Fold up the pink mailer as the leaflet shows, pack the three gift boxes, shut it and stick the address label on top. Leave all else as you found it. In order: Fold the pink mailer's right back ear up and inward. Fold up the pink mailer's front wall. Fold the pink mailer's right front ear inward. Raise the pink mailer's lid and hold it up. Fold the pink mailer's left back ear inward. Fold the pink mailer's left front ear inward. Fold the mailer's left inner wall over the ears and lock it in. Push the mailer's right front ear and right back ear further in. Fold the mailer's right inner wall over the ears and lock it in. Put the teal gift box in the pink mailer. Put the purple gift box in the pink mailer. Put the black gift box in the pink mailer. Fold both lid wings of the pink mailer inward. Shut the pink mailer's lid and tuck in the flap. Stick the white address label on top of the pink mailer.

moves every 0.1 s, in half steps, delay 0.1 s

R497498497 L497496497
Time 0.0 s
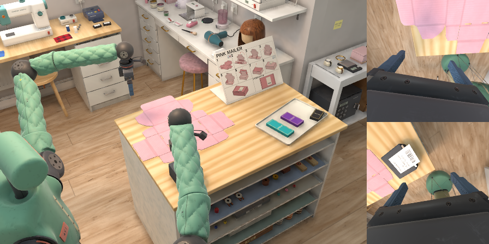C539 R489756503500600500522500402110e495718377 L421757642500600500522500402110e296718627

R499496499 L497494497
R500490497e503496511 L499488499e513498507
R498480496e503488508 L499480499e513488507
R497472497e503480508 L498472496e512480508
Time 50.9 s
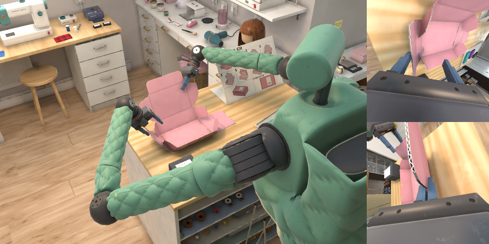C539 R487770656455563437455544577002e623726627 L456780587549585520581447525079e423755450

L529496489494528524500
L529494489494528524503
L528494488494528524500
L528494488494528524503
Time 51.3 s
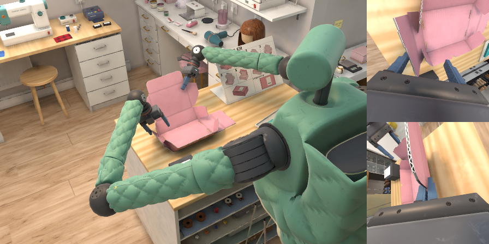C539 R487770656455563437455544577002e623726627 L462780584535593507593464509087e422752457

L527496489495528526500
L525496488498528526503
L519500485501528525500
L512506481505528524503e496488510
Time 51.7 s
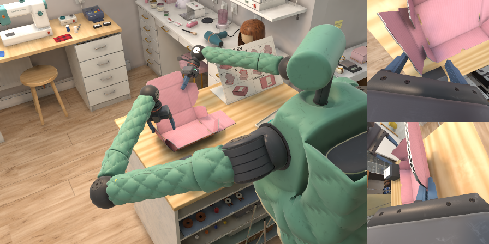C539 R487770656455564437455544577002e623726627 L466780582518598500598483489093e422749462

L509506481509528522500
L509506481509528522503
L509510478511528524500
L508510480511526524503
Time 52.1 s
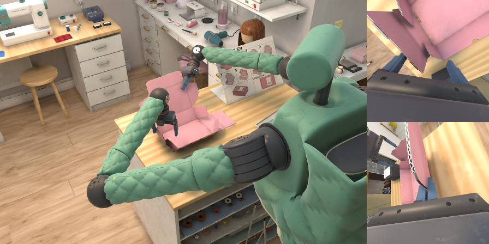C539 R487770656455564437455544577002e623725627 L467782578501600505595501468099e420746459

L509508481511528524500
L509508481511528524500
L509508481512526522500
L511510480509528522505
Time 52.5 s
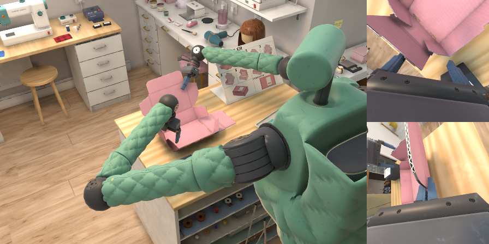C539 R487770656456564437454544577002e622725627 L469785574485598515584521450103e419744454

L512510481509528522500
L511508483512528522500
L509512487512526522500
L508510494515522522500
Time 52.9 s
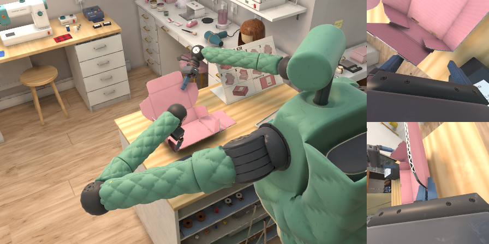C539 R487770656456564437454544577002e622725627 L470787571472592528567539437108e418743449

L510512501521520522500
L510512507525518523500
L512514511526518522500
L512512511525516520500
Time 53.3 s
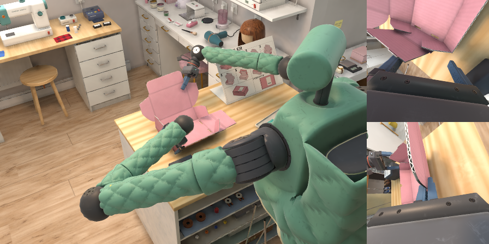C539 R487770656456564437454544577002e622725627 L472791572463580548549560437108e418745444

L507506504515510514500
hold
hold
hold
hold
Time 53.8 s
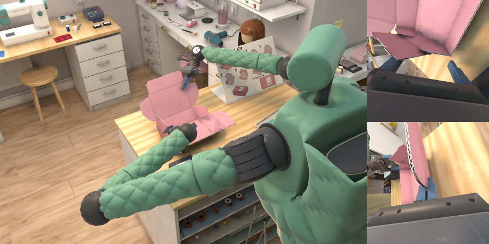C539 R487770656456564437454544577002e622725627 L472792573461574554543567439108e419746442

hold
hold
L501496499
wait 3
R514492483510502507500 L522498509500490500500
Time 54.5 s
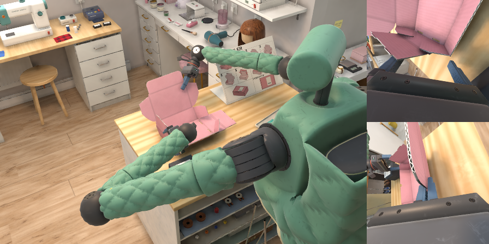C539 R487770656455564437454544577002e622726627 L472792573461574554543567439108e419746442

R526486467519500512500 L536498523500482500492e521538569
R533484462522500512500 L528496534499488499500e516526565
R531484461522498512500 L506492538499498499488
R528488458523496511500e544496506 L489490539497506497500
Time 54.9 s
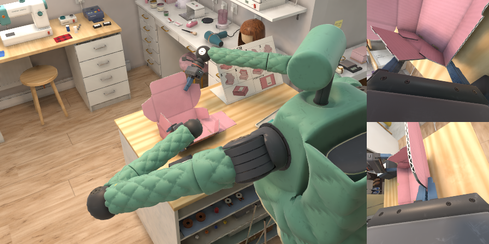C539 R492767648448568447451527583002e639726630 L476791579457575550549566443089e421751452

R527490457522496509500e543496504 L483490536497508497500
R527494457520496511500e540502501 L488492524499506499500
R526496461519496509500e534504499
R526498461519496509500e531504499
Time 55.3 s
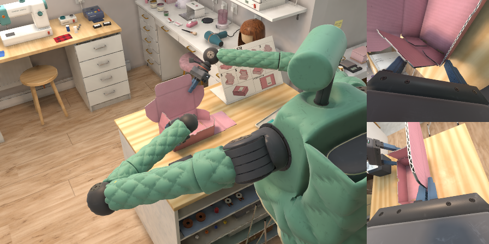C539 R497765640442570459449508586002e653724630 L473790584461577551547564440089e421749455

R523500464517496508500e527506498 L503498500
R516502477510496504500e507506498
hold
R503502497
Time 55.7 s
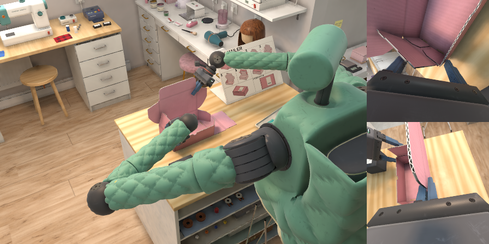C539 R500765636438570466449497586002e659724630 L474790584461577551547564440089e421749455

R503502497
L504498501500502500495
R507502496500498497500 L510500507494512497500
R508502494500502497500 L520504513488522492492
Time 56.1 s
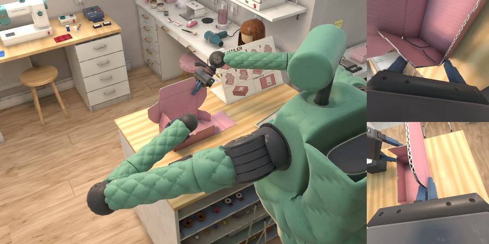C539 R501765636438570466449497586002e660724630 L474791585463578550546563437084e421749455

L527508517481520488500
L532510519475512485495
L533512517474504484500
L533516517473502483497
